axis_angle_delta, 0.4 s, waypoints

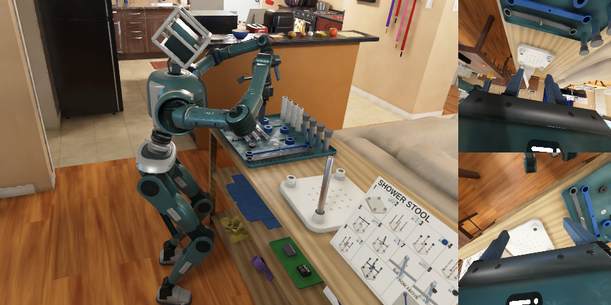R 376 -176 358, 0 0 -100, 0 100 0, 110. L 495 249 377, 19 -68 -71, 96 29 -1, 44. Base. Camera 172 -1524 909, 6 88 -48, 100 -4 4

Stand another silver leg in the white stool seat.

right position: 0.0 -0.2 0.0; rotation: 0.98 -0.18 -0.11 0.2
left position: 0.0 -0.2 0.0; rotation: 0.93 0.24 -0.29 0.1
base: -1.1 2.0 3.5
